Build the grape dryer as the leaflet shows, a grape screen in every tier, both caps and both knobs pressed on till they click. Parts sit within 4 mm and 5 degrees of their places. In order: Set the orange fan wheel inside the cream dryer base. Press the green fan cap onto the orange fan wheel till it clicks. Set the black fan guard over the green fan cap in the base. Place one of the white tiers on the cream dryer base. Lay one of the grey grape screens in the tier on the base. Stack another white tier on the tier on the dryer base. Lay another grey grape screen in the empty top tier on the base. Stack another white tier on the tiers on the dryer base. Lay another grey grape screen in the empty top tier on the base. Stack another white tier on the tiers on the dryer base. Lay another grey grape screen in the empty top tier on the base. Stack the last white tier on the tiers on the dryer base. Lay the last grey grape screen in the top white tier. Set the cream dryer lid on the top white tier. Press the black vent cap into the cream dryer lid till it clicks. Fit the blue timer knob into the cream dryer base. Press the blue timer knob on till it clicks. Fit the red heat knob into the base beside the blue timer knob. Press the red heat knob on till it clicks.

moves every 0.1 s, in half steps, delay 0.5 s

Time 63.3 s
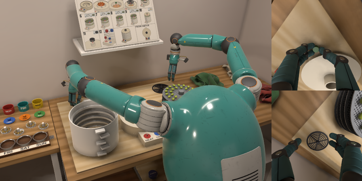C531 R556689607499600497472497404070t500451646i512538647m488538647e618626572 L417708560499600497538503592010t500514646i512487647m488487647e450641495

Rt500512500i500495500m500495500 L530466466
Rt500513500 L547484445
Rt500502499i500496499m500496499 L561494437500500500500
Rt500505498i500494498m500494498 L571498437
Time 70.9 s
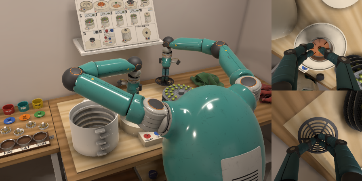C531 R550690608499600497487497401006t500489645i512512646m488513646e614628572 L496680520499600506540495592013t500515644i512485646m488485646e442617470

R461472412 L400464473510502494500
R449484421 L404474467510502496500m500498501
R451500441 L424490471510502496500
R464512464 L448506479506502496500
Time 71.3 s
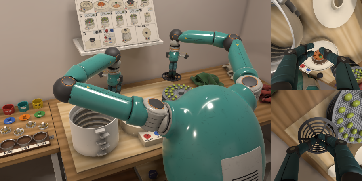C531 R557674591499600497487497401006t500489645i512512646m488513646e629615569 L472667521505599515540484590012t500515644i512485646m488486646e439616444

R482514484 L474508490
R496506496
hold
L500500500
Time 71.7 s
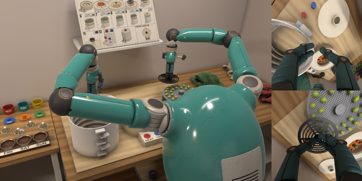C531 R547670574499600497487497401006t500489645i512512646m488513646e622612568 L452661515510597523540475588014t500516645i512485646m488485647e441617429

hold
B494504500
B482510500
L500500494502500500500 B470517499
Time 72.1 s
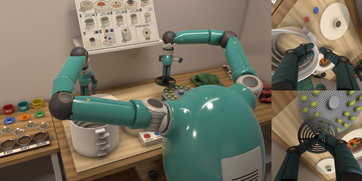C531 R545671572499600497487497401006t500489645i512512646m488513646e620612568 L449662514511597523540474588015t500516645i512485646m488484647e441618426

B460522499
B453526499
B449529499
B449529499
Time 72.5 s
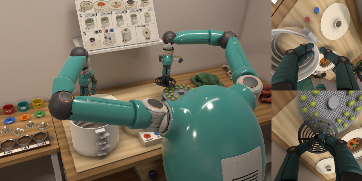C531 R545672571499600496487496401006t500489645i512512646m488513646e620612567 L448662513511597523540475588015t500517645i512485646m488484647e441617425

B452527499
B457524499
B466519499
B477513499
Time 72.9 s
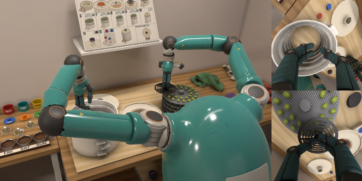C531 R543671549499600497486496401006t500489645i512512646m488513646e618612548 L446662491511596524541474587015t500517645i512485646m488484647e439617407

B490506500
hold
hold
hold
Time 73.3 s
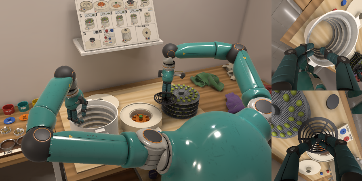C531 R540671525499600497486497401006t500489645i512512646m488513646e615612524 L443662467511596524541473587015t500517645i512485646m488484647e436617383

hold
hold
hold
hold
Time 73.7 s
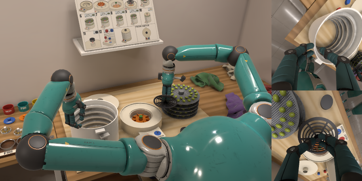C531 R539672521499600497486497401006t500489645i512512646m488513646e615612517 L443662464511596524541474587015t500517645i512485646m488484647e435618376

R482502500 L496508498
R462504498 L494514496502498500500
R440518499 L494512496
R426536501500498500500
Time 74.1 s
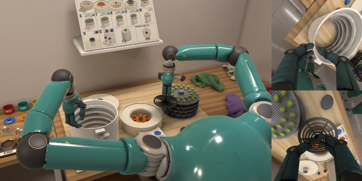C531 R539671521499600497486497401006t500489645i512512646m488513646e615612517 L443662463511596524541474587015t500517645i512485646m488484647e435617376

R420542501
R418540501
R422542501
R432544501502498500500
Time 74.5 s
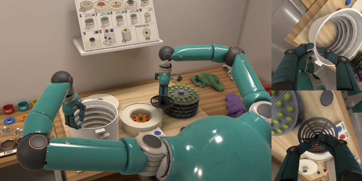C531 R532673521499600497486497401006t500489645i512512646m488513646e607614516 L442664463511596525540473587015t500517645i512485646m488484647e435618374

R458544500
R484542500
R500524502
R502506500
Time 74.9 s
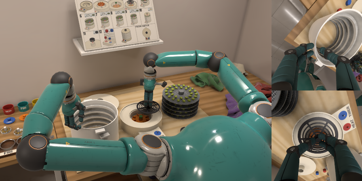C531 R514683521500600496487496401006t500489645i512511646m488513646e588620514 L442664463511596525540473587015t500517645i512485646m488484647e435618374

hold
hold
hold
hold
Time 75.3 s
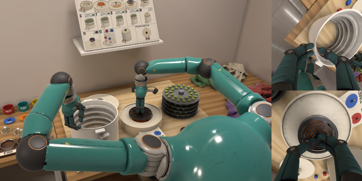C531 R509691521500600497488497401006t500489645i512512646m488513646e582625512 L442664463511596525540473587015t500517645i512485646m488484647e435618374

hold
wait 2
R502508502 L500520500500500498500
R504516504502500500500 L500536500
R504518502 L500538500
